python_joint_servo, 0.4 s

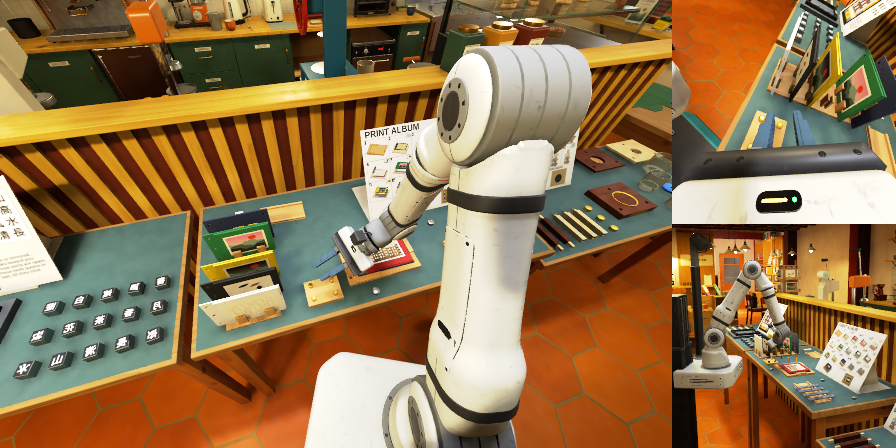R joints -13 26 135 66 63 -6, 335 251 93, -36 75 -55, 68 62 39, 26. Torso joints 466. Base. Head 9 49. Camera 1 162 667, 65 10 -75, 16 -99 0
arm.servo_j([-0.233, 0.446, 2.356, 1.159, 1.091, -0.109])
arm.gripper.move(0.026)
torso.move(0.466)
base.move(0.000, 0.000, 0.000)
head.move(0.156, 0.855)

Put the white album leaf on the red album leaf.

arm.servo_j([-0.253, 0.684, 2.405, 1.365, 1.391, -0.008])
head.move(0.155, 0.855)
